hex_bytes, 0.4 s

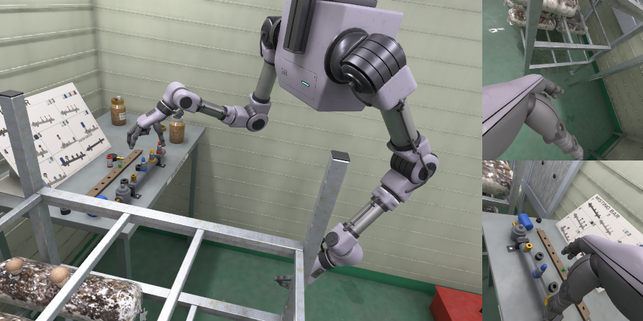R -284 537 1024, -4 100 -4, -90 -5 -43, 96, tips 15 -12 123, 26 105 124, 5 105 125, -11 40 66, -27 38 59. L 256 788 742, -57 44 70, 34 -64 69, 96, tips 15 12 123, 26 -105 124, 5 -106 125, -16 -106 122, -40 -102 103. Base. Camera 1546, 6 48 88, 99 -13 0

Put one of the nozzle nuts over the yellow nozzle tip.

90F9C381885780656221C7FF89880E7ED768810800787800800800800800800800800800800800800800000800800800800800800800800800800800800800800800800800800
